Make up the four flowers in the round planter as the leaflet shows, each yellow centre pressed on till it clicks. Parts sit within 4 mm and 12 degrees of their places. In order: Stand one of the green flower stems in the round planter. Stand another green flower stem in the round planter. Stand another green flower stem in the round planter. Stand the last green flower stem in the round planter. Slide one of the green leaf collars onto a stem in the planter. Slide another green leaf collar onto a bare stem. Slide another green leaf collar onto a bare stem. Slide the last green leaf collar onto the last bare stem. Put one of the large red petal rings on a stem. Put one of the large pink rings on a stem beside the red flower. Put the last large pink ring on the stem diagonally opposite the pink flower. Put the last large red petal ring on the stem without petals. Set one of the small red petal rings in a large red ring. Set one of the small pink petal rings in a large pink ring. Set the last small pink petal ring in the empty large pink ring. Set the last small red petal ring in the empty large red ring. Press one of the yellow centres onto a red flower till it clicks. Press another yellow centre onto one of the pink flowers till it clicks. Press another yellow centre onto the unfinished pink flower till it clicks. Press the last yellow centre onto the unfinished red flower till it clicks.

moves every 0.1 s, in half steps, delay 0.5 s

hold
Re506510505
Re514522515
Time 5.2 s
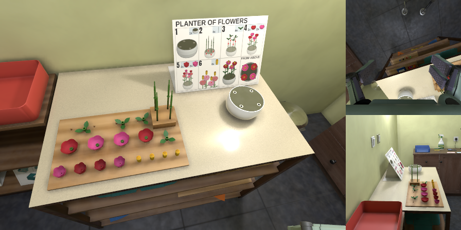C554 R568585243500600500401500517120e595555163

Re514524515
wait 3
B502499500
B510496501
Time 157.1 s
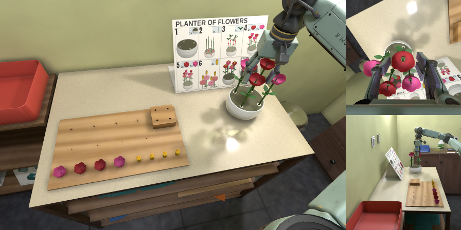C554 R576601359500600501401500516063e620566285

R484468492498502501500
R466470485500504500500
R437482472500508500500
R414496462500510500500
R402508456500512500500
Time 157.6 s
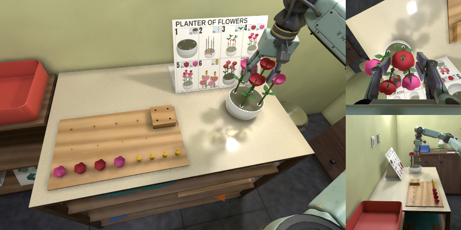C554 R576599359500600500401500516063e620565285

R398514454500512500500
R397520452498512501500e478480517
R397522452498512501500
R400526452498512501500
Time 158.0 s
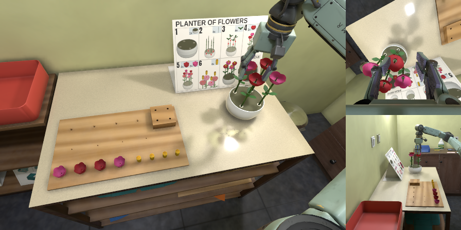C554 R566594355500600500402500520063e618562285

R401530454498512501500
R402532456500512503500e462508546
R399532455501512502500e458518554
R402536456501512502500e449510553
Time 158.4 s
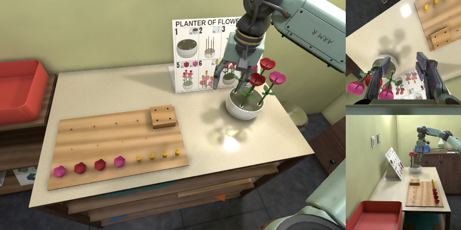C554 R545597345501600500404500529063e614558288

R401538454498512501500e441518559
R402538456498512501500e437524559
R402538456500512503500
R402538456501512502500e425506546
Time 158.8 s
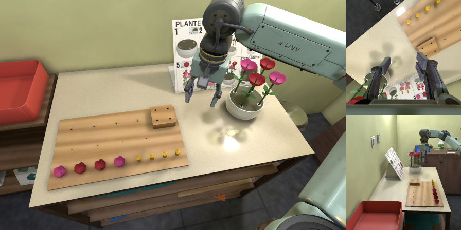C554 R524604335500600500407500537063e606556296

R403538453500512500500e415526553
R402538456498510501500e411526548
R402540456500510503500e407512536
R403538457501512502500
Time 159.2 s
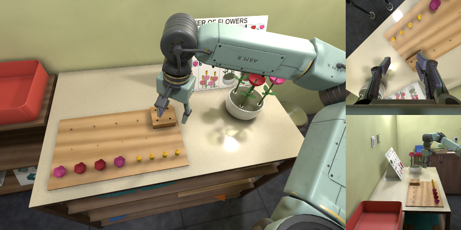C554 R504612325501600500411501545063e593560308

R402538456501512502500
R402540456501512502500
R406542458500512503500
R411544461500512503500
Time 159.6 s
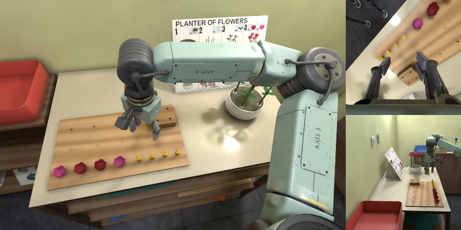C554 R483620316501600500415501553063e575563318

R423544470501512502500
R444542479501512502500
R466538491500510503500
R487530500500508503500
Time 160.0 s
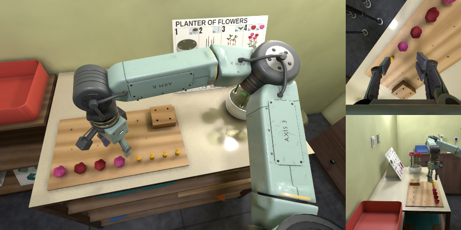C554 R463628306501600500420501560063e554563322

R501522504501506502500
R504510505
hold
hold
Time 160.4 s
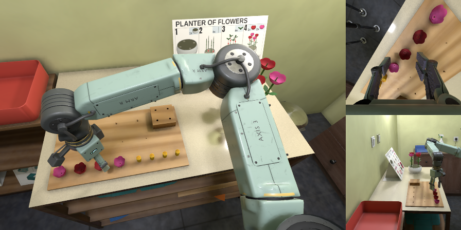C554 R448637299501600500426500567063e536566323

hold
R500508500500500500480
R500516500
R500520500
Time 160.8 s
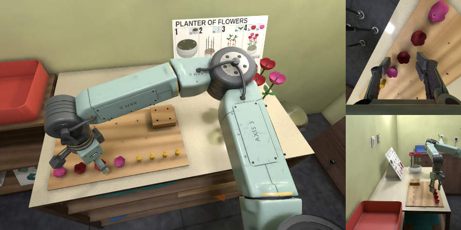C554 R448641300500600500428500569063e534569323

R500518500
R500510500
hold
hold
R500500500500500500483
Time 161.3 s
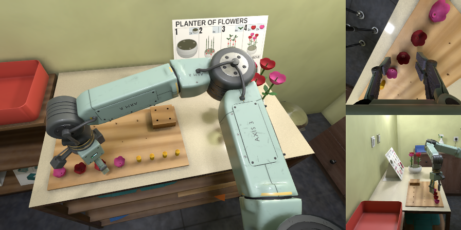C554 R448643300500600500428500569059e534569323

hold
hold
hold
hold
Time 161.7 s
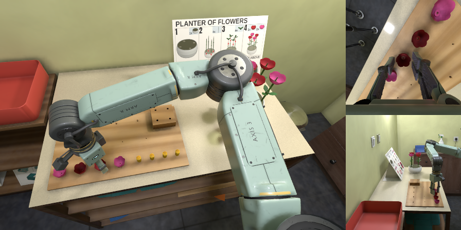C554 R448645300500600500428500569043e534570324

hold
R500498500
R501488502500500500504
R502476503
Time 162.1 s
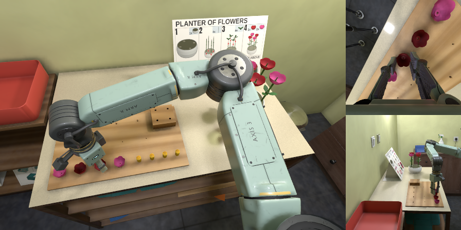C554 R448645300500600500428500569033e534570324

R517460510500498500500
R534450519500496500500
R557442533500492500500
R572440544499490498500
R580442548499490498500
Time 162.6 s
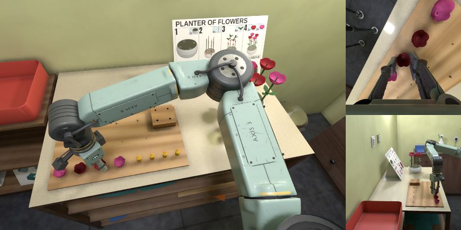C554 R448644300500600500428500569033e534570324

R583446548499490498500
R584448550499490498500
R587448550499490498500
R587448550500490497500
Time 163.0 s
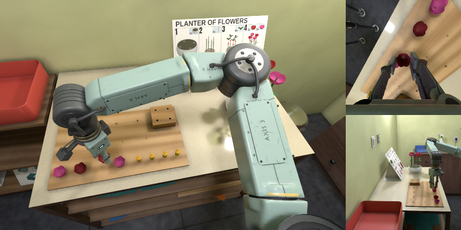C554 R455634304499600501426499567033e543565323

R587448550500490497500
R585448551499490498500
R585450551499490498500
R588452552500490500500
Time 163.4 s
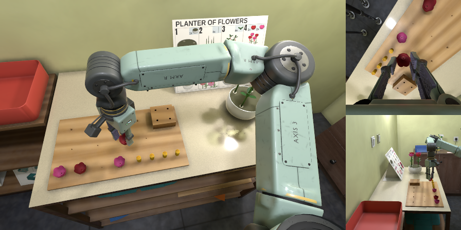C554 R472622314499600500421499561033e562562321

R587454550502490499500
R589456553500488497500
R589460553500488497500
R591464555500490500500
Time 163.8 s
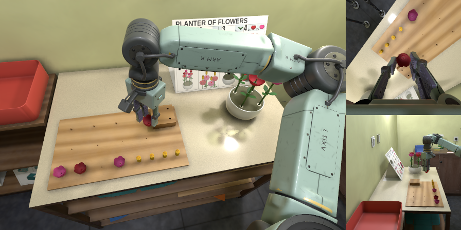C554 R490611325500600500417500555033e579561316

R589468553500492500500
R593472555500490497500e535488467
R593476555500490497500e530476463
R593478555502490499500e527486470
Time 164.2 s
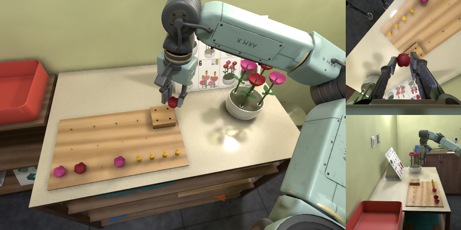C554 R508601336500600500413500549033e592561309

R595484557502490499500
R596490556500490500500
R597492557500490500500e514494482
R595492557502490499500e507480480
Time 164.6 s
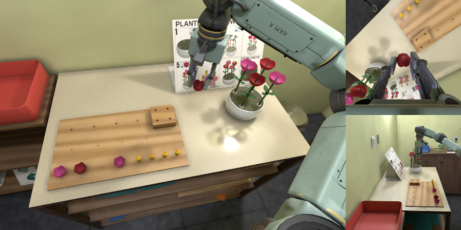C554 R527594348499600500409500542033e601562303

R597490557503490498500e503484488
R597492557502490499500
R595494557502490499500
R595496557502490499500
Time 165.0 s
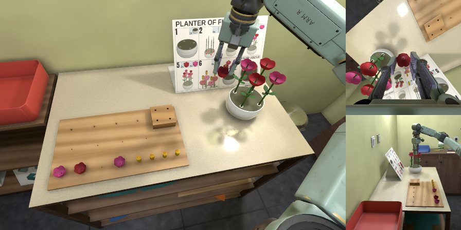C554 R548591359499600499406500535033e606561299

R593496555500490497500
R577500547502490496500
R561502539503490498500
R540504527502492499500
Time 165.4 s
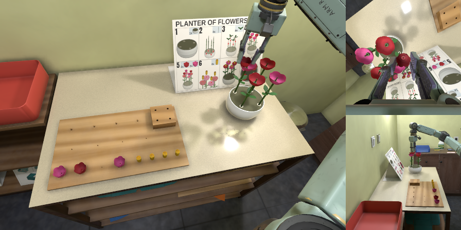C554 R568589371499600499404499528033e607559297

R524508515502494499500
R509506508
hold
R498500501
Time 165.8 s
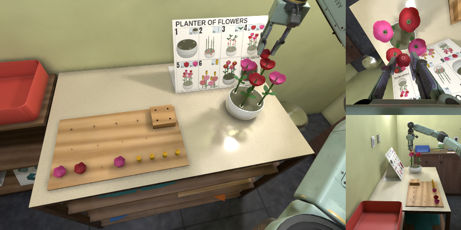C554 R587588382499600499402499521033e603560301

hold
hold
hold
hold
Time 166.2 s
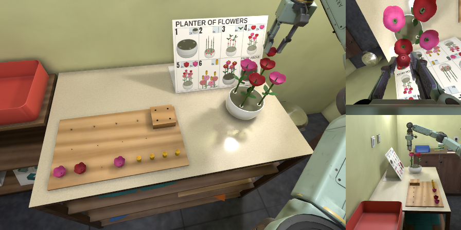C554 R593589386500600500401500516033e601561302

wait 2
R498502487
R495506474502500499500
R496508471
R496510478
R497512490
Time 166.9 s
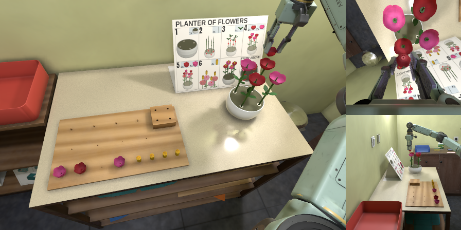C554 R593589386500600500401500516033e601561303

R499514496
R499514498
R500514500
hold
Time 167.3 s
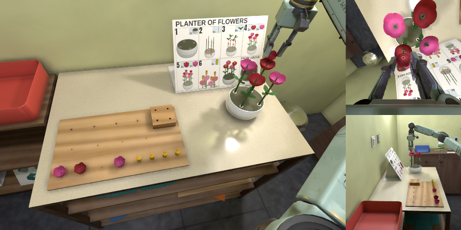C554 R592590382501600502401500516033e606561298

R500504500
hold
hold
R501508502
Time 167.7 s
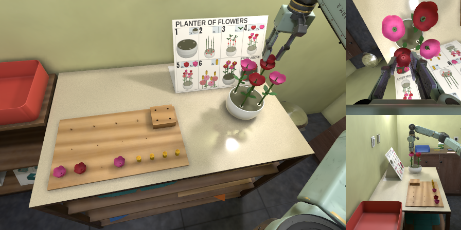C554 R592593381500600501401500516033e609563297

R501516502498500501500
R501518502
R500512500
hold
hold
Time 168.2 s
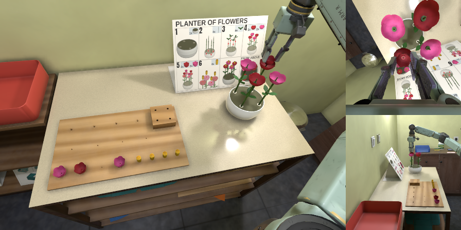C554 R592594381500600501401500516033e609563297

hold
R500500500501500502510
hold
hold
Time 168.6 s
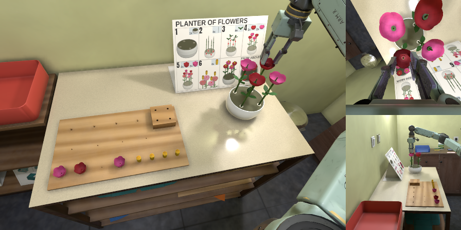C554 R592597381500600500401500516033e609565297

hold
R500496500499500498500
R500488500
R491482494
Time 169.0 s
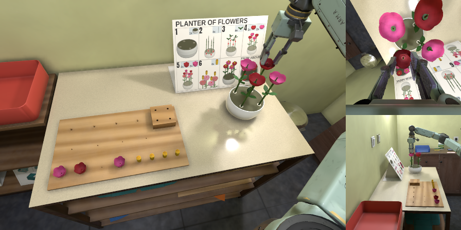C554 R592597381499600501401499516037e610565297

R474482485500504500500
R451486471500506500500
R429490458500510500500
R415494449500510500500
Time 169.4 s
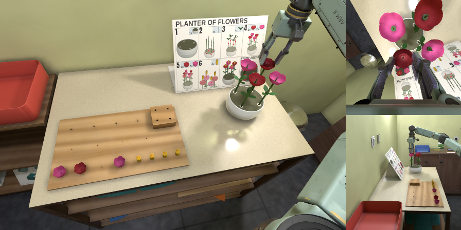C554 R592597381500600500401500516043e610565297

R405498443498510501500
R404502442498512501500
R404508442498512501500
R403512443498512501500
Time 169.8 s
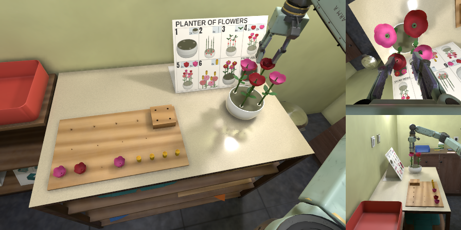C554 R585593377500600501402500519043e610563296

R404518444498512501500
R403524443498510501500
R407528445498510501500
R407530445500512503500
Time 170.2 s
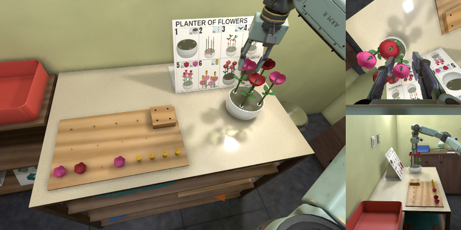C554 R565593365501600501404500528043e612561293

R407534445500512503500
R408538446498510501500
R409540445498510501500e466488525
R409540445498512501500e463494530
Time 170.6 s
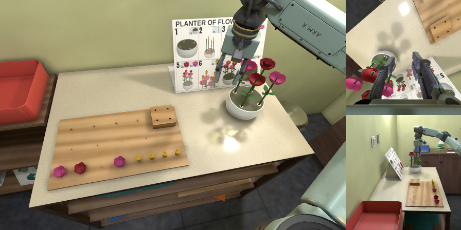C554 R546597353501600501406501535043e610560293

R411538447500512503500e459522545
R409540448500510503500e451526551
R409542448500510503500
R412540448498512501500e437516547
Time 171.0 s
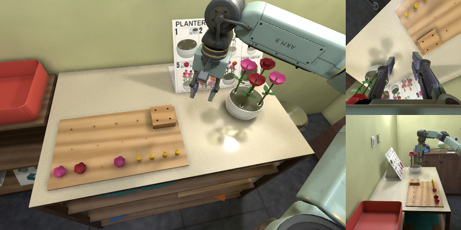C554 R526605341501600500410501543043e606558298

R409540445500512500500e429530552
R409540445500510500500e421524548
R411540447501510502500e420506537
R409542445500510503500
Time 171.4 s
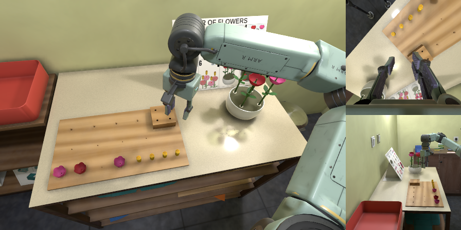C554 R508613330500600500413500550043e596560306

R412544448500512503500
R413546450498512501500
R419546455500512500500
R437544465501510502500
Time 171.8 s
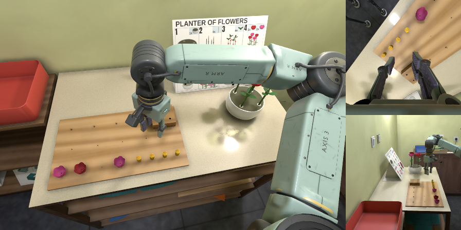C554 R489622318501600500418501557043e581564316

R455542476500510503500
R478536491500510503500
R496528501500508503500
R504518505
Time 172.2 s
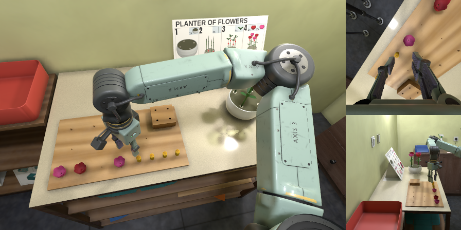C554 R471631307501600500423501563043e562564322

hold
R501500502500500500500
hold
R500500500
